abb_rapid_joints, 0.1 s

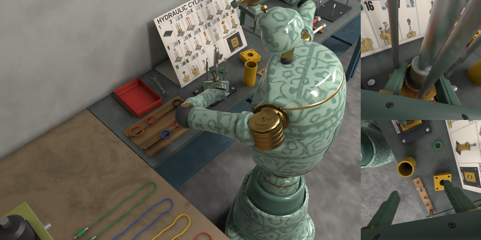R joints 96 92 -58 127 -131 149 103, 305 -409 298, 1 1 -100, 83 -56 0, 80. L joints 83 -5 -112 91 18 -36 -92, 403 -249 68, 31 -81 -49, -93 -36 0, 48. Torso joints 309. Base. Camera -11 1058 1271, 29 -62 -73, -92 -39 -4
T_ROB_R: MoveAbsJ [96.4,92.2,-58.0,127.5,-131.1,148.6,102.6], vmax, fine, tool0;
T_ROB_R: g_MoveTo 79.5;
T_ROB_L: MoveAbsJ [82.6,-4.7,-111.7,91.2,17.6,-36.5,-92.3], vmax, fine, tool0;
T_ROB_L: g_MoveTo 48.0;
Set_torso [308.7];
Set_base [0.0,0.0,0.0];

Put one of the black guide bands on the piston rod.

T_ROB_R: MoveAbsJ [96.4,92.2,-57.9,127.5,-131.1,148.7,102.6], vmax, fine, tool0;
T_ROB_L: MoveAbsJ [82.7,-4.7,-111.8,91.3,18.0,-36.4,-92.2], vmax, fine, tool0;
T_ROB_L: g_MoveTo 58.0;
Set_base [0.0,0.1,0.0];
